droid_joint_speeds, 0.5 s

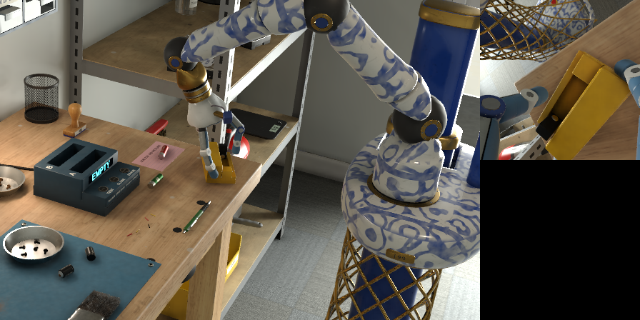R joints 54 42 -31 90 12 79 -24, 143 -393 51, -20 41 -89, 39 -80 -45, 101, tips 0 -23 147, 64 32 149, -69 41 146. Torso joints 525. Camera 1647 113 870, -85 -26 -46, -35 93 11

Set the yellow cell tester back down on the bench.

[0.01, 0.02, 0.01, 0.00, 0.01, -0.02, 0.00, 0.15, 0.000, -0.037, 0.003, 0.029, 0.007, -0.005, -0.032, 0.014, -0.017, 0.000]
